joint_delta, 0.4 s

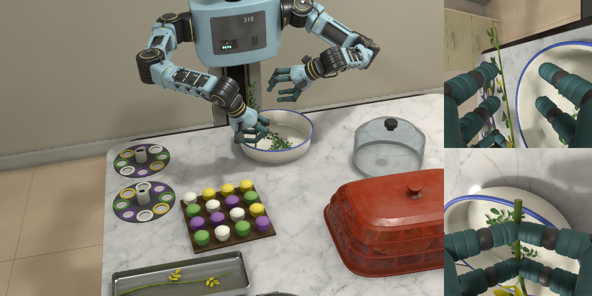R joints 88 23 -88 68 111 -79 150, 542 -30 850, -13 42 -90, -32 -88 -36, 0, tips 19 -6 109, 19 6 109, -19 6 109, -19 -6 109. L joints 54 43 -45 102 120 -90 -48, 391 68 925, -41 -72 -56, 3 60 -80, 36, tips 19 26 132, 19 -26 131, -19 -26 131, -19 26 131. Torso joints 568. Base. Camera 1916 -266 1786, -82 7 -57, 15 98 -9

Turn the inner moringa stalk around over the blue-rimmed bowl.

R496503487511478529569501t500507494i500490493m500491493r500509494 L501480501480529469480501t500500500i500500500m500500501r500499500
